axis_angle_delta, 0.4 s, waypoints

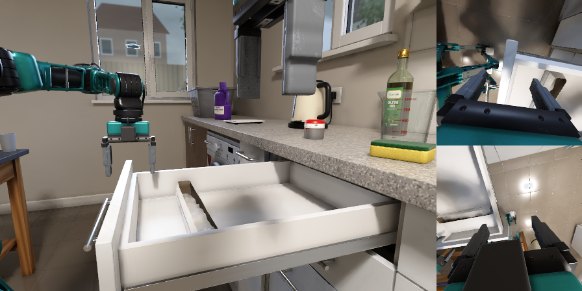R 483 -159 278, 0 0 -100, 0 -100 0, 94. L 311 235 98, -2 0 -100, 100 0 -2, 94. Camera 356 -390 257, 29 94 -17, 96 -29 -1

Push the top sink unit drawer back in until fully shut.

left position: 4.5 0.0 0.0; rotation: 0.03 -1.00 0.00 10.7
